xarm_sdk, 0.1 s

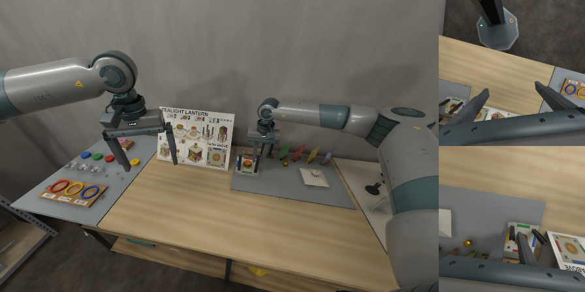R 619 -311 112, 0 0 -100, 38 92 0, 28. L 509 115 282, 0 0 -100, 0 100 0, 128. Base. Camera 140 -19 613, 77 -16 -62, -21 -98 0
right.set_servo_cartesian([619.5, -310.6, 111.6, -179.9, 0.2, 157.5])
right.set_gripper_position(186)
left.set_servo_cartesian([509.2, 115.3, 282.0, 179.9, -0.1, -180.0])
left.set_gripper_position(850)
base.move(0.0, 0.0, 0.0)

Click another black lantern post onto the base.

right.set_servo_cartesian([620.0, -310.2, 115.8, -179.9, 0.2, 157.5])
left.set_servo_cartesian([509.5, 115.3, 281.6, 179.9, -0.1, -179.9])
base.move(0.0, 0.1, 0.0)
